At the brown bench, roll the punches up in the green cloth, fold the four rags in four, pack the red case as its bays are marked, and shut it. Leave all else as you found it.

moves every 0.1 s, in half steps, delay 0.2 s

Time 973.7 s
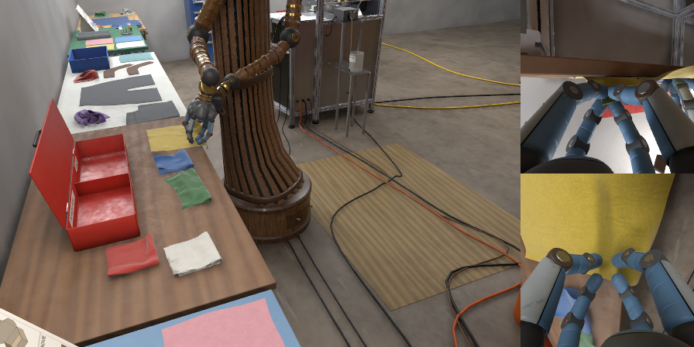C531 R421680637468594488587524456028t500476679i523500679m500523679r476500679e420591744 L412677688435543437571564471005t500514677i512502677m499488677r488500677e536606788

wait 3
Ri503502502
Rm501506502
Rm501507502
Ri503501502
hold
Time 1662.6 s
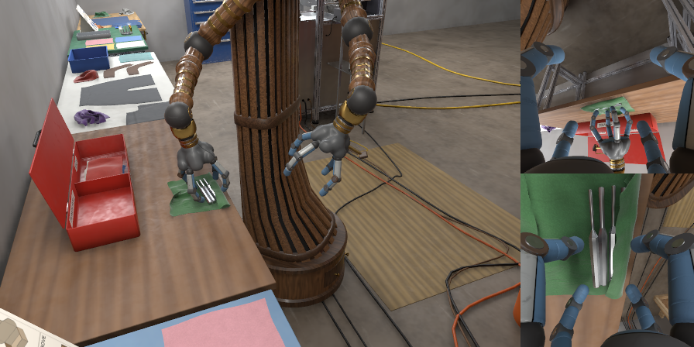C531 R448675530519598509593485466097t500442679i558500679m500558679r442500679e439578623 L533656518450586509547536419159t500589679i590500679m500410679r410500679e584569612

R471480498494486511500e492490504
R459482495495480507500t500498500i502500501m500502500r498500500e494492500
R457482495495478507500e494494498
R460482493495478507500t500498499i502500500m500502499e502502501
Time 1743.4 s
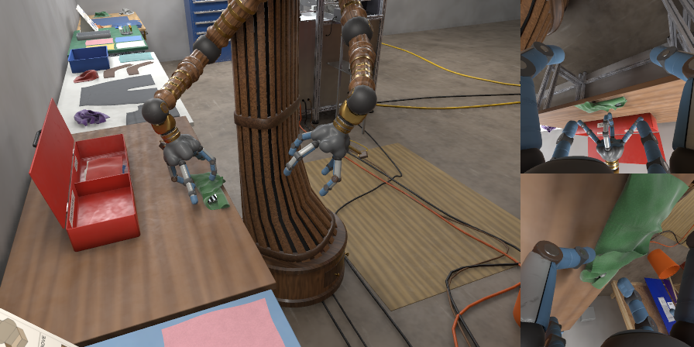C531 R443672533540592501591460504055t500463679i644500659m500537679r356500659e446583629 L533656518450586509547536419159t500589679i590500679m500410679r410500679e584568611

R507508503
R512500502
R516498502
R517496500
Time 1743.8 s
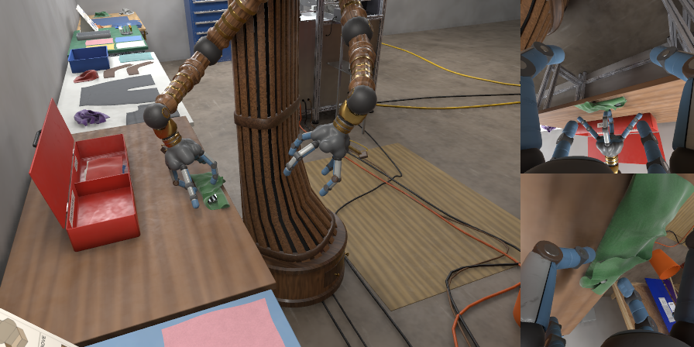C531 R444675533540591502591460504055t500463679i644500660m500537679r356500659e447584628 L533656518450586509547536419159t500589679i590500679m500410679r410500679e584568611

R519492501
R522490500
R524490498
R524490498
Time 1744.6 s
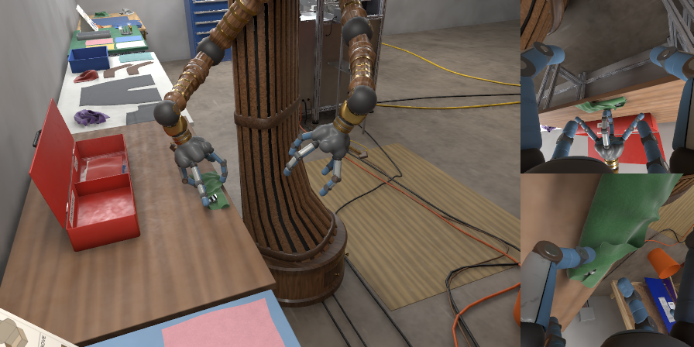C531 R452673532540592502592460504055t500463679i644500660m500537679r356500659e449585630 L533656518450586509547536419159t500589679i590500679m500410679r410500679e584568611

R511498500
hold
hold
R501502503
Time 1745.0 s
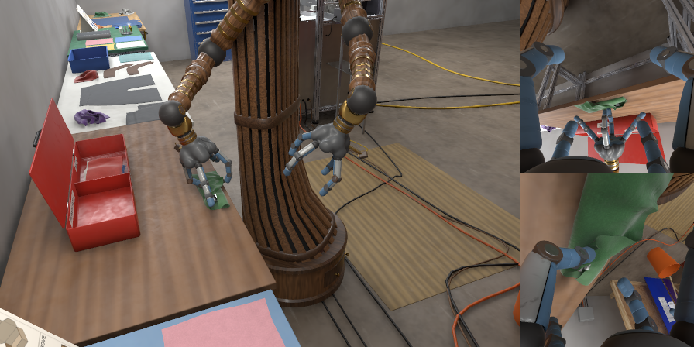C531 R456673532540592502592460504055t500463679i644500660m500537679r356500659e450586630 L533656518450586509547536419159t500589679i590500679m500410679r410500679e584568611

R502504501
R509502499
R517500500
R522502500
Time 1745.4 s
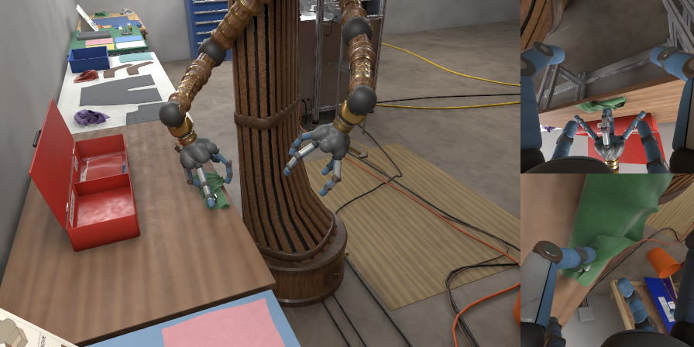C531 R456674532540592502591460504055t500463679i644500660m500537679r356500659e450586630 L533655518450586509547536419159t500589679i590500679m500410679r410500679e584568611

R522502500
R520500499
R520500499
R522500500
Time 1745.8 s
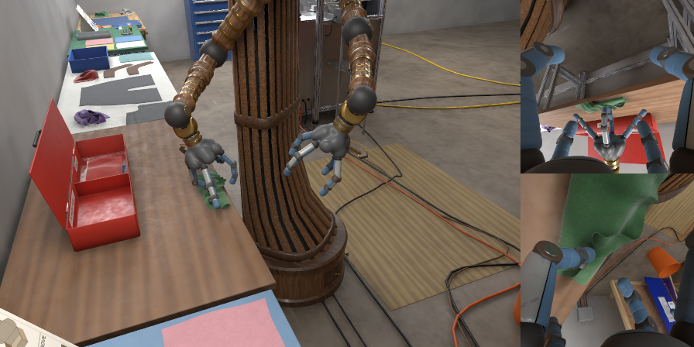C531 R461674531540592502591460504055t500463679i644500660m500537679r356500659e451587630 L533656518450586509547536419159t500589679i590500679m500410679r410500679e584568611

R520498499
R513498500
hold
hold
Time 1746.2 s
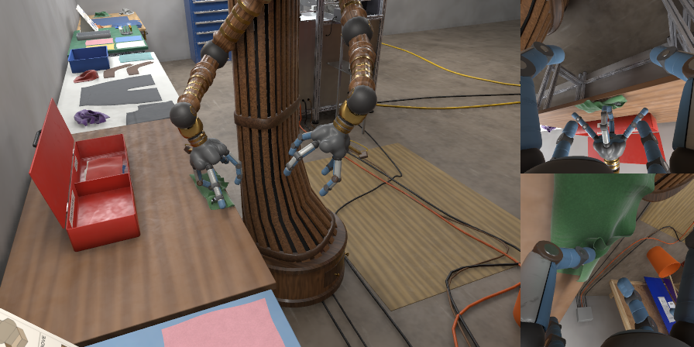C531 R465674530540592502592460504055t500463679i644500660m500537679r356500659e452588630 L533656518450586509547536419159t500589679i590500679m500410679r410500679e584568611

hold
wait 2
R499486504
R497474503
R495468502e497498501
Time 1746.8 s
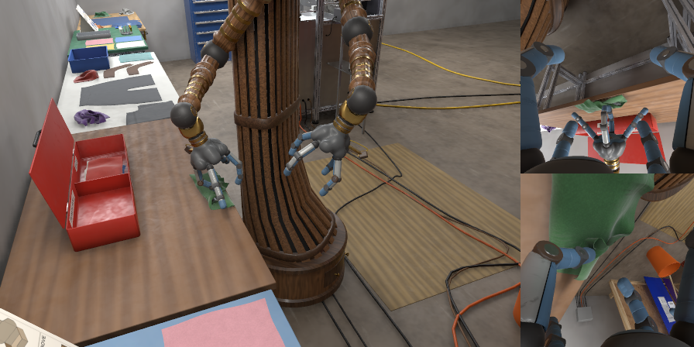C531 R465674530540592502591460504055t500463679i644500660m500537679r356500659e453588630 L533656518450586509547536419159t500589679i590500679m500410679r410500679e584568611

R492470504499500502500
R480478508500500511500
R467488509499500521500
R460494511498500527500
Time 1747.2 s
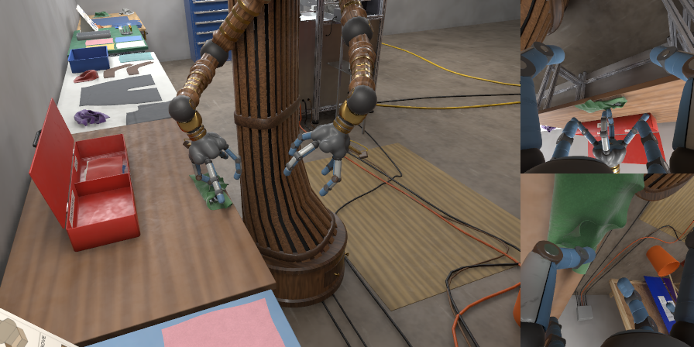C531 R464668530539592501592460504055t500463679i644500660m500537679r356500659e452587632 L533656518450586509547536419159t500589679i590500679m500410679r410500679e584568611

R462494511499500525500
R476496508499500515500
R490498503500500506500
hold
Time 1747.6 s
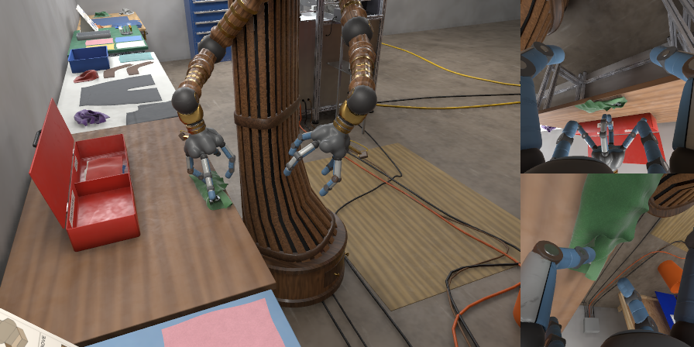C531 R456667532523597501597477504055t500463679i644500660m500537679r356500659e449583635 L533656518450586509547536419159t500589679i590500679m500410679r410500679e584568611

hold
R499504504499496508500t500503500i502500498m500497500r498500498
R496508505498492516500t500503499m500495498r499500499
R493508506497490520500t500502500m500498500r498500498
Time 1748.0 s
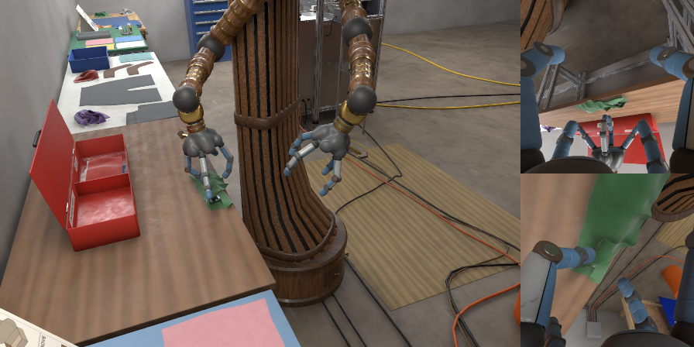C531 R454667532520598501598480504055t500463679i644500660m500537679r356500659e449583635 L533656518450586509547536419159t500589679i590500679m500410679r410500679e584568611

R493508506497490520500t500504500m500495500
R494508504497492520500m500497501
R494508504499492521500t500504500m500495500
R493508506498492523500t500504500m500495500
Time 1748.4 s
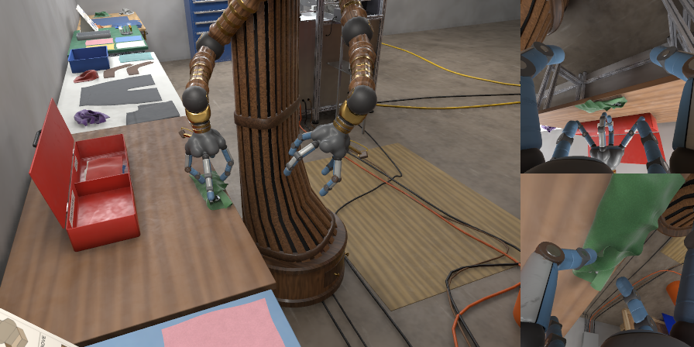C531 R453669533507600500599493511048t500466679i643500661m500534679r357500660e448581636 L533655518450586509547536419159t500589679i590500679m500410679r410500679e584568611

R494508504497492520500t500504500m500495500
R496512505498494512500t500502499m500496498
R499516504t500507497i500500499m500489495r501500500
R499518502t500500501i503500497m500499500r497500497
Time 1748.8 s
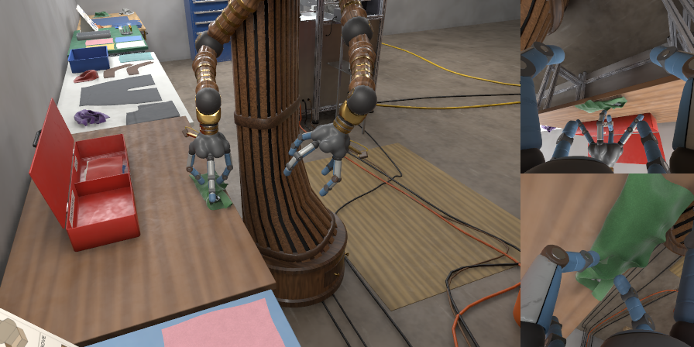C531 R451671533491600498598509517037t500472679i643500661m500528679r357500660e447580637 L533656518450586509547536419159t500589679i590500679m500410679r410500679e584568611

R499518502t500503499i502500498m500495498r498500498
R499518502t500498502i506500495m500503503r494500495
R499514502t500502499m500499500
R501508503t500507497i501500499m500492496r499500499e508508496
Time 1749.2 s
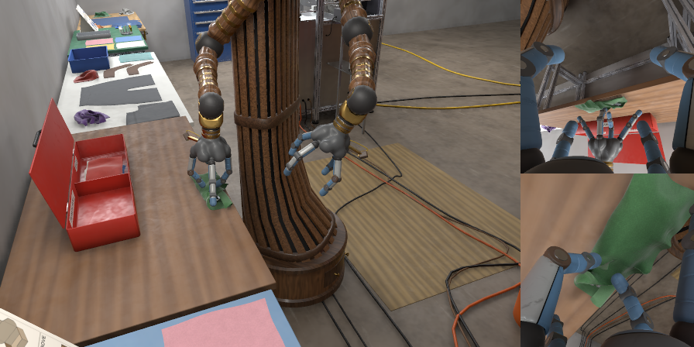C531 R450675533490599498598511518028t500474678i640500662m500522677r359500662e448581636 L533656518450586509547536419159t500589679i590500679m500410679r410500679e584568611

Rt500501500i502500498m500499500r498500498
Rt500502499i499500500m500496498r501500500
Rt500496503i503500497m500507504r497500497
Rm500506503
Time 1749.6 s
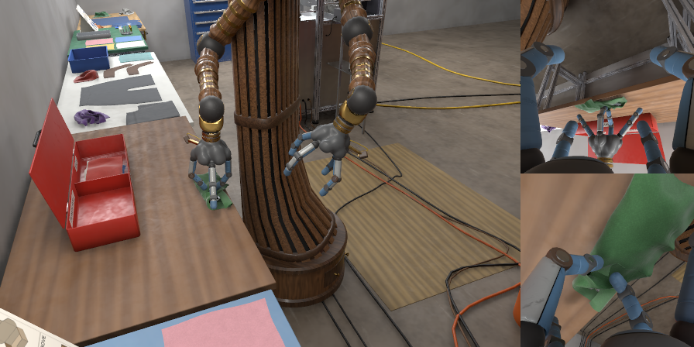C531 R451677533490599498598511518019t500479676i643500660m500518675r357500660e449582636 L533656518450586509547536419159t500589679i590500679m500410679r410500679e584568611

Rt500499502m500502503
Rt500505500m500497501
Rt500506500m500496501
Rt500506500m500495500
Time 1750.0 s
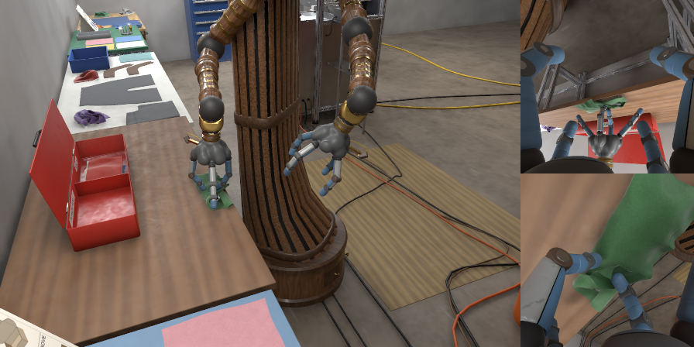C531 R451677533490599498598511518028t500475679i646500658m500523679r354500657e449582636 L533656518450586509547536419159t500589679i590500679m500410679r410500679e584568611

Rt500505500m500494500
Rt500506500m500494500
Rt500506500m500494500
Rt500506500m500494500
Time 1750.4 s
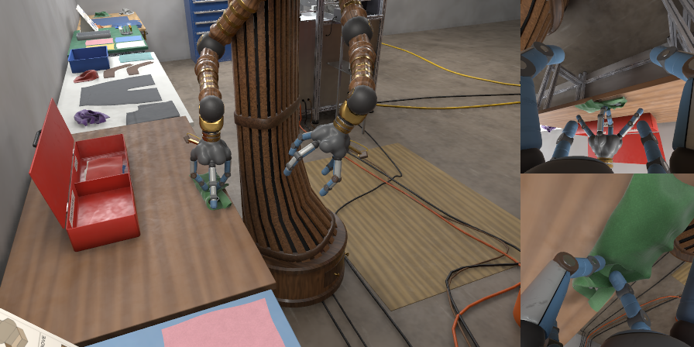C531 R451677533490599498598511518014t500483679i646500657m500517679r354500657e449582636 L533656518450586509547536419159t500589679i590500679m500410679r410500679e584568611

Rt500506499m500494499
Rt500506499m500493500
Rt500506499m500493501
Rt500507500m500492500
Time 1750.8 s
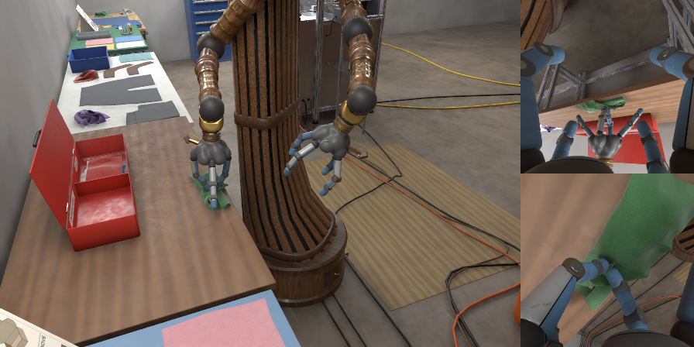C531 R451677533490599498598511518000t500490679i646500657m500510679r354500657e449582636 L533656518450586509547536419159t500589679i590500679m500410679r410500679e584568611

Rt500508496i499500501m500490495r501500501
Rt500516490i494500505m500476487r506500505
Rt500524484i492500506m500465478r508500506
Rt500525484i492500506m500462476r508500506
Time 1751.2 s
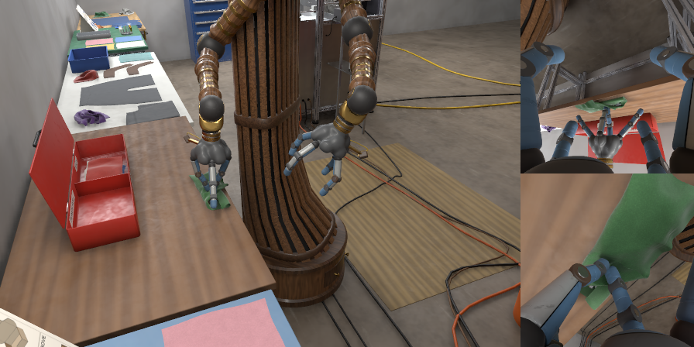C531 R451677533490599498598511518000t500491682i646500657m500508683r354500657e449582636 L533656518450586509547536419159t500589679i590500679m500410679r410500679e584568611

Ri492500506r508500506
Ri492500505m499464476r508500506
Ri492500505r508500505
Ri492500505r508500505
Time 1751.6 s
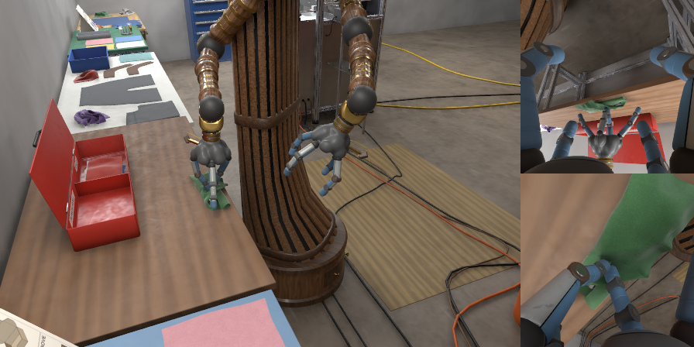C531 R451677533490599498598511518000t500492680i637500665m501505682r363500665e449582636 L533656518450586509547536419159t500589679i590500679m500410679r410500679e584568611

Ri493500504r508500505
Ri493500504r508500505
R501492503499500502500i493500504r508500504
R506486502499500504500r509500504
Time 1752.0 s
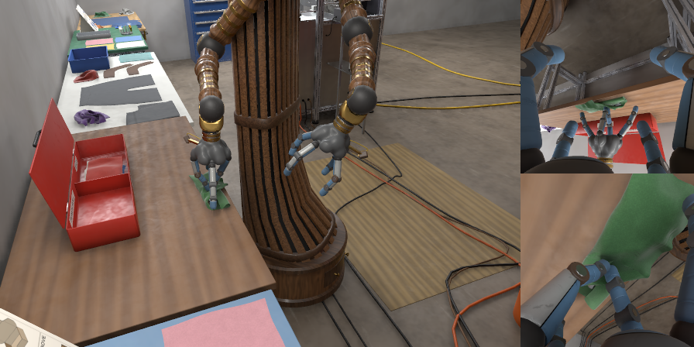C531 R451677533490599498598511518000t500492680i627500671m501505682r373500671e449582636 L533656518450586509547536419159t500589679i590500679m500410679r410500679e584568611

R508482501499500504500i494500503
R509482499500500506500i494500503
R511480498499500508500
R518480496499500508500
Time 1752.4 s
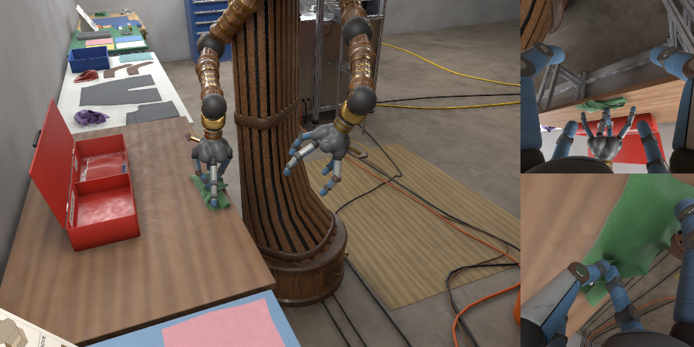C531 R452675533488599497598513518000t500492680i620500675m501505682r383500676e449582636 L533656518450586509547536419159t500589679i590500679m500410679r410500679e584568611

R520480497499500508500
R520480497499500508500
R513486499
hold
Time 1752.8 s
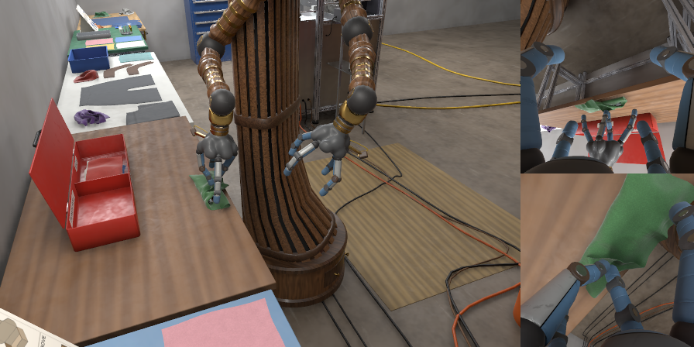C531 R455671532481598497597519518000t500492680i615500677m502505682r384500677e449582636 L533656518450586509547536419159t500589679i590500679m500410679r410500679e584568611

hold
hold
hold
hold
hold
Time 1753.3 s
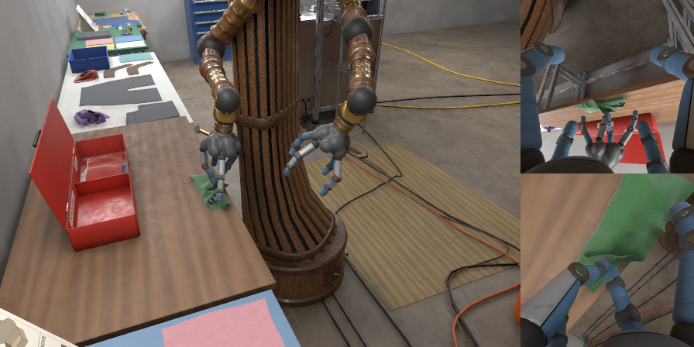C531 R456669532480598497596521517000t500492680i615500677m502505682r384500677e449583635 L533656518450586509547536419159t500589679i590500679m500410679r410500679e584568611

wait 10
R506500500498498506500
R514500497498498512500
R518500496497498514500
R517500494497498514500
R517500494497498514500
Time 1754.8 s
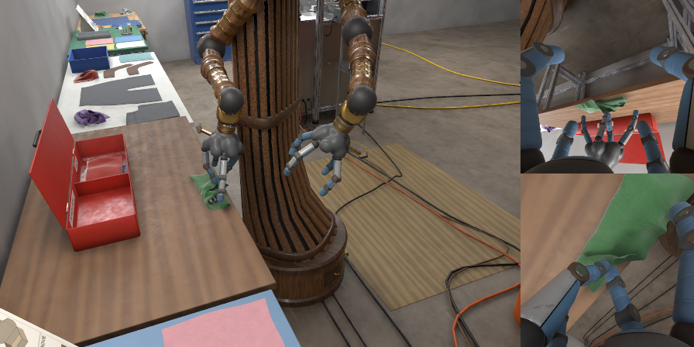C531 R458669531475597495595525518000t500493680i615500677m502506682r384500677e449583634 L533656518450586509547536419159t500589679i590500679m500410679r410500679e584568611

R519498494497498514500
R518498496497496514500
R517500496497498514500
R517504496497498514500
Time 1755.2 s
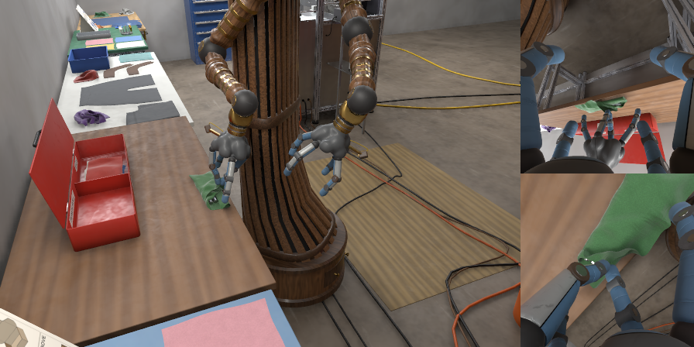C531 R461669529466594493592535519000t500493680i615500677m503506682r384500677e450585631 L533656518450586509547536419159t500589679i590500679m500410679r410500679e584568611

R516506497497498514500
R516508497497498514500
R518508496497498514500
R516506497497498514500e514518484
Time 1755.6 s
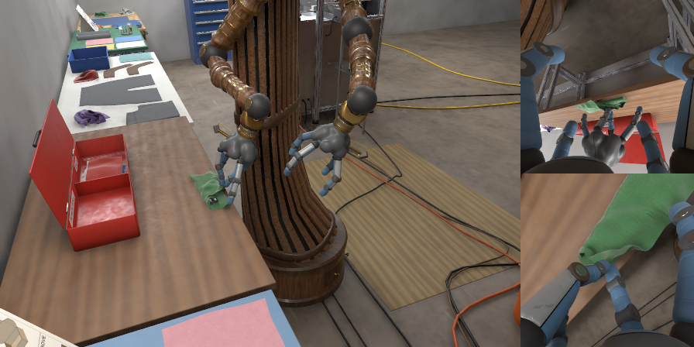C531 R465670528456589490587545519000t500493680i615500677m503506682r384500677e452588628 L533656518450586509547536419159t500589679i590500679m500410679r410500679e584568611

R516508497497496514500
R517508496495498513500
R516506497496498511500
R508504501497498507500
